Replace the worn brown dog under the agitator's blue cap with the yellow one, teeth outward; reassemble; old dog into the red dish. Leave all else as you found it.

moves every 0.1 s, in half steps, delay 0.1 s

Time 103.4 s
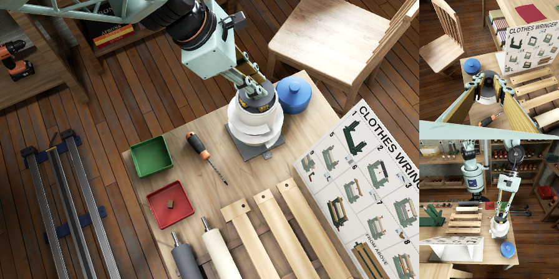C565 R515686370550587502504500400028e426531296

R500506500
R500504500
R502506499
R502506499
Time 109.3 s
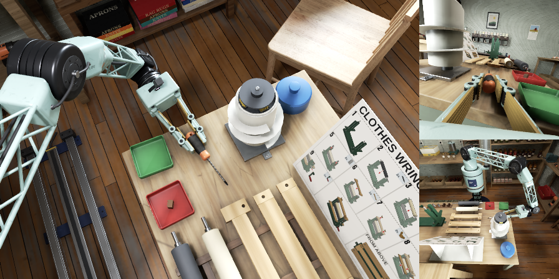C565 R470752364557509419418500442031e405650363

R500436500
R500426500500502504500
R502412499499506518500
R504402498499508533500
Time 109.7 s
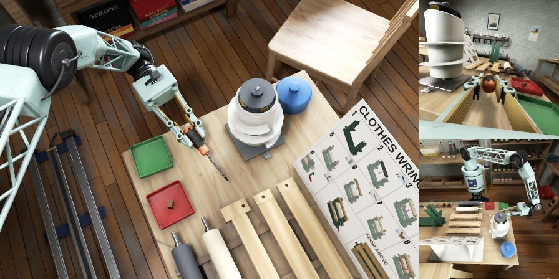C565 R470740363558510419419499442031e404637362

R504400498501508543500
R504402498502506549500
R504406498502504551500
R504408498504502555500
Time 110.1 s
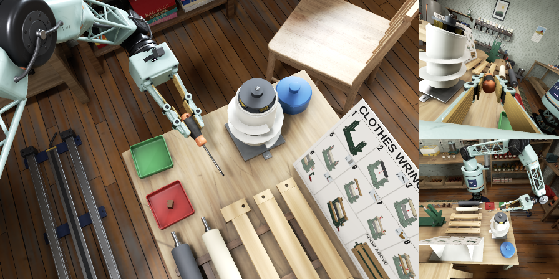C565 R470716363549529418422471444031e409602354

R504412498507498556500
R504412498509494557500
R504410498514490557500
R506410499516486558500
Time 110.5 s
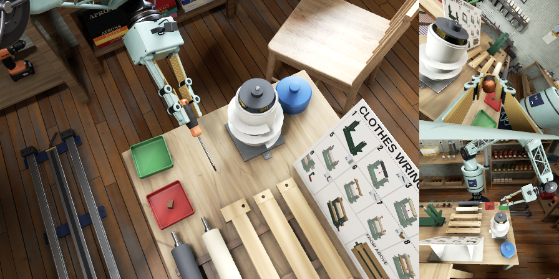C565 R471697362535551422443446438031e413575340

R511410500521482559500
R516408502523478558500
R527406502528474555500
R537404506534470553500
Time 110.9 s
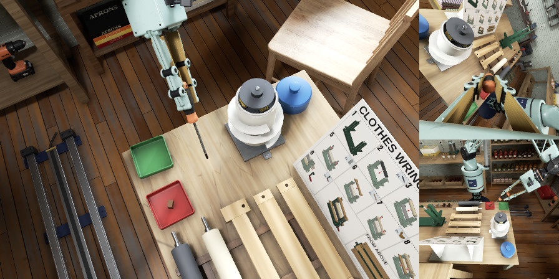C565 R474678363519575436480439423031e419550321

R551404507538464549500
R561408511542462543500
R577412513543460534500
R590420516543458525500
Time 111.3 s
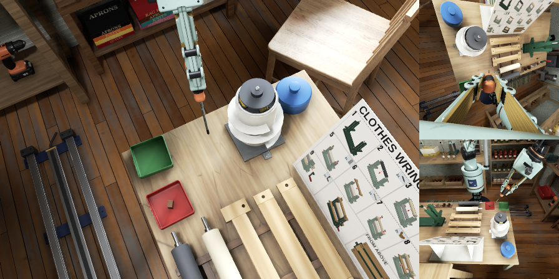C565 R485657364504593464521464409031e426533299

R599428518542460517500
R604438519538466508500
R599452518531474502500
R581470516523482497500
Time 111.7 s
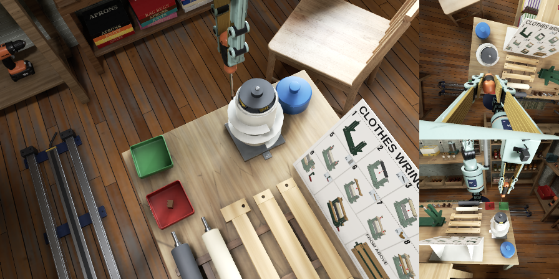C565 R506642368498600492549494413031e436529286

R553502512514490496500
R524522505
R508522503
hold
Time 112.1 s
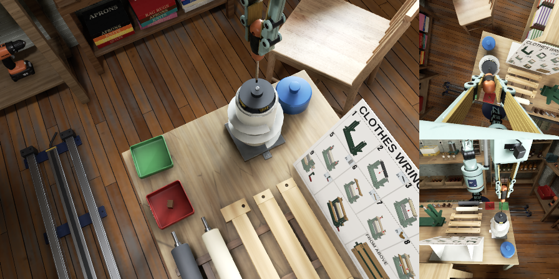C565 R515643370499600500555501416031e439530285

hold
R500512500
R500524500
R501526502
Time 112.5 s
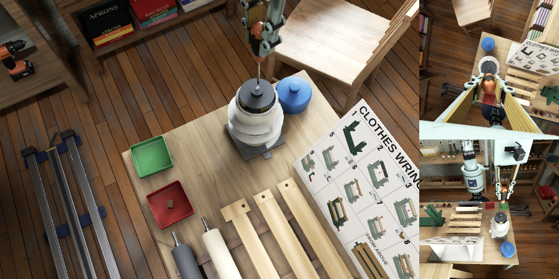C565 R515644370500600500555500416031e439530285

R500518500
R500512500
R500512500500506500500
R500508500499534498500
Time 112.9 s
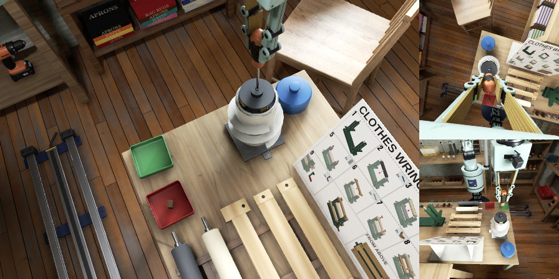C565 R515648370500600500555500416031e440531286

R500506500499564498500
R500508500500578500500
R501508502500582500500
R501508502500582500500
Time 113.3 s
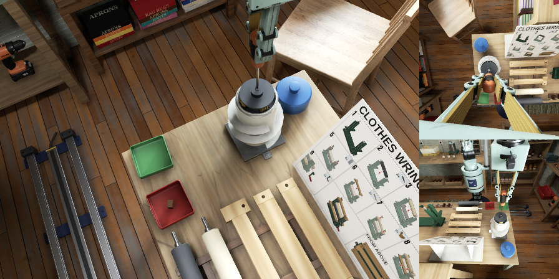C565 R515648370499600500510500401031e440531286

R501508502499580498500
R500508500499582498500
R500506500500582500500
R501506502500582500500
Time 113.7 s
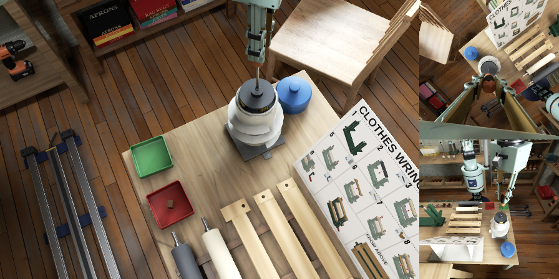C565 R515648370500600500451500413031e440531286

R501506502500580500500
R501508502499580498500
R500508500500582500500
R503508501500582500500
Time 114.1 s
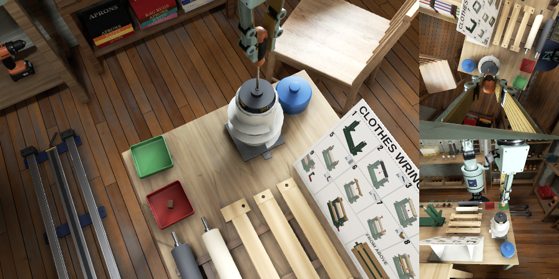C565 R515648371500600500410500457031e440531286

R503508501500582500500
R501508502500582500500
R500508500499582498500
R502506499499580498500
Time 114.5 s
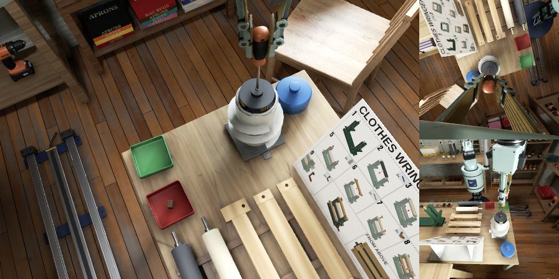C565 R515648371500600500400500509031e440531286

R503506501500580500500
R502506499500582500500
R502506499500582500500
R502508499499582498500
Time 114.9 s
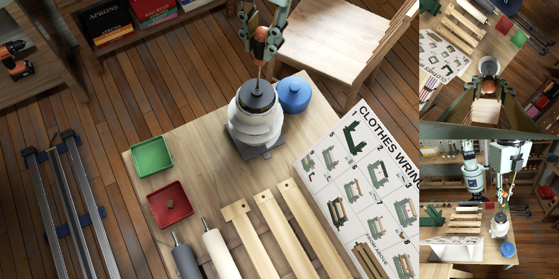C565 R516648371500600500429500570031e440531286

R502508499500582500500
R502508499500580500500
R502508499500580500500
R500508500500582500500
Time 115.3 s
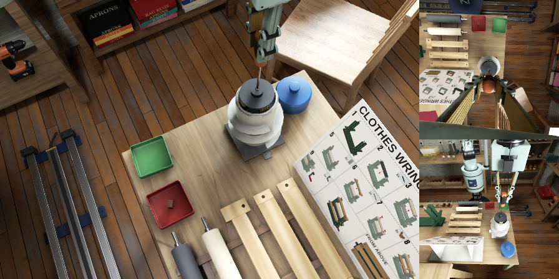C565 R516648371500600500475499597031e440531286

R500508500499582498500
R500508500500582500500
R502506499500582500500
R502506499500582500500
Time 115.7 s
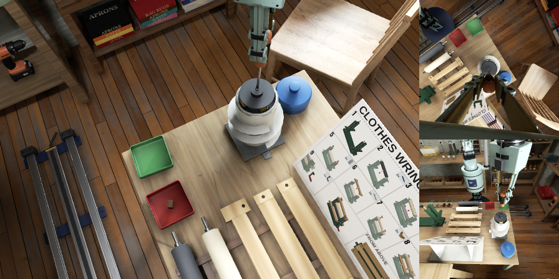C565 R516648370500600500542500591031e440531286

R500506500500580500500
R500506500500580500500
R500506500500582500500
R500508500500582500500
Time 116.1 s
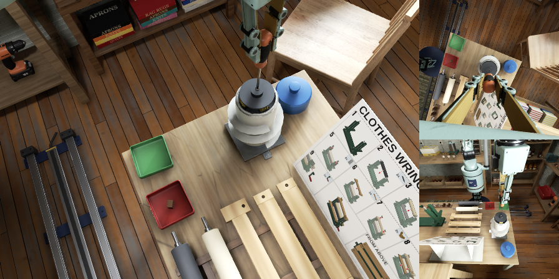C565 R516648370500600500582500557031e440531286

R500508500500582500500
R500508500501582497500
R500506500501580497500
R500506500500580500500
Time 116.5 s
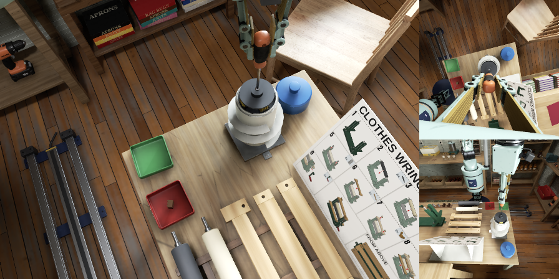C565 R516648370500600500600500491031e440531286

R500506500500570500500
R500506500500538500500
hold
hold
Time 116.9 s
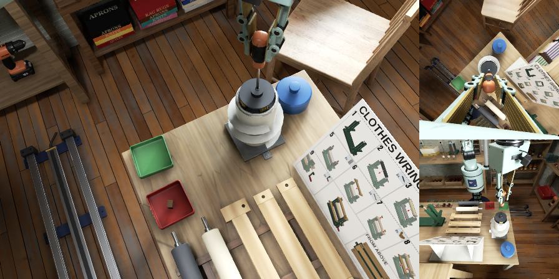C565 R516648370500600500589500454031e440531286

hold
R500500500
R500492500499496498500
R500492500499466498500
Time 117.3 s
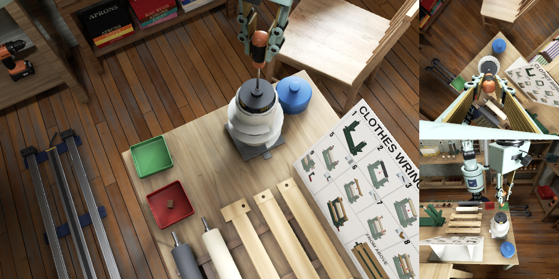C565 R516648370499600500589500454031e440531286

R500494500502436499500
R501500502500422500500
R500500500500420500500
R500500500500420500500
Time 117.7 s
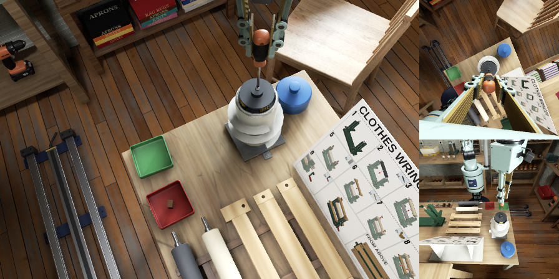C565 R516647370500600500600500492031e440531286

R502498499500420500500
R501498502500420500500
R500500500500420500500
R500500500500420500500
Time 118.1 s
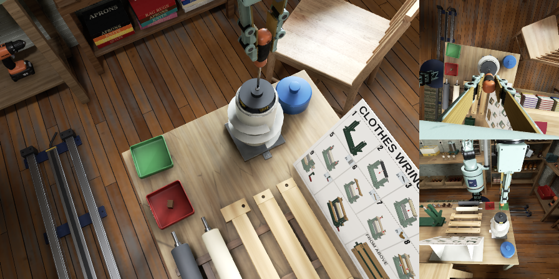C565 R516647370500600500586500551031e440531286

R500500500500420500500
R501500502500420500500
R501500502500420500500
R501500502500420500500
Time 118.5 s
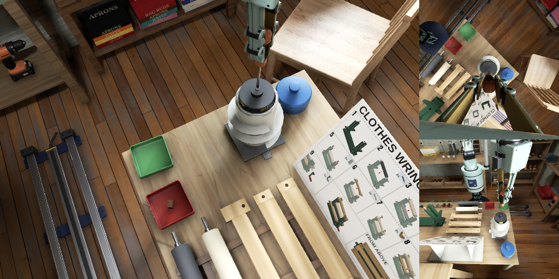C565 R516648370500600500541500591031e440531286

R500500500500420500500
R500500500500420500500
R500500500500420500500
R500500500499420498500
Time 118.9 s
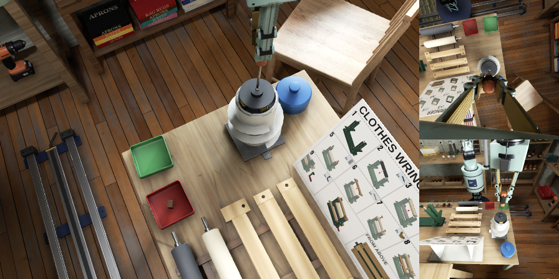C565 R516648371500600500473500596031e440531286

R498500501499420498500
R498498501500420500500
R501498502500420500500
R500500500500420500500
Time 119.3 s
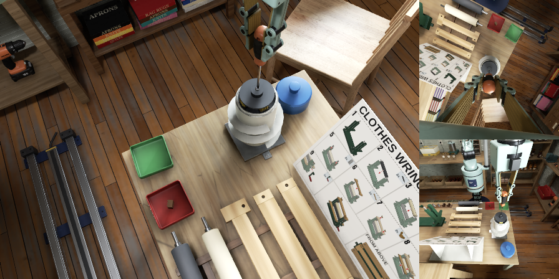C565 R516647371500600500428500569031e440531286

R498500501500420500500
R498500501500420500500
R498500501500418500500
R500500500500420500500
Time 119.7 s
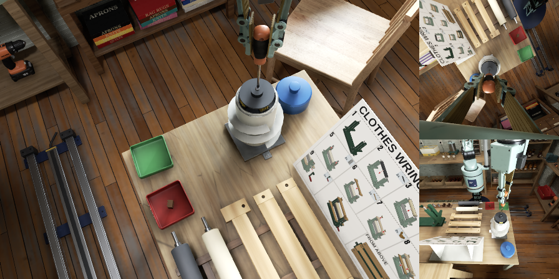C565 R516648371500600500401500515031e440531286

R500498500500420500500
R499498498500420500500
R499500498500420500500
R500500500500420500500
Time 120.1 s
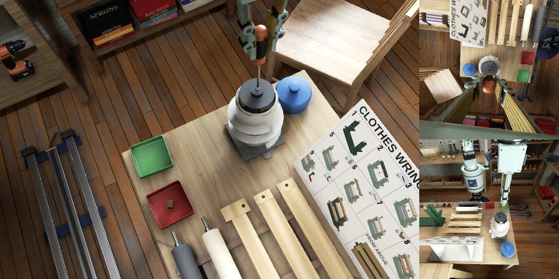C565 R515647371500600500411500454031e440531286

R500500500500420500500
R498502501500430500500
R499508498500460500500
R500512500500498500500
